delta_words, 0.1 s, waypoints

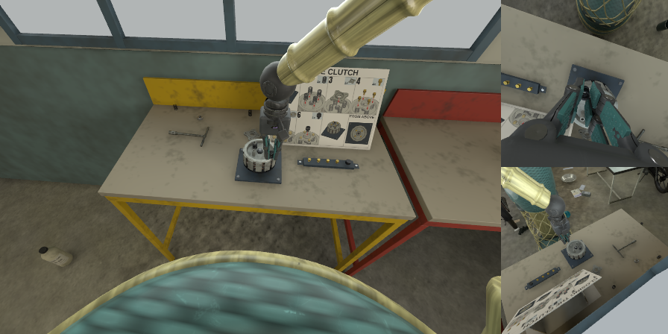R 67 490 470, 1 100 0, -100 1 8, 13. Base. Camera 636, 0 77 63, 100 0 0

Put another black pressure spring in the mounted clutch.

R left 49 up 14 away 34 tipaway 0 close 6 B500500500
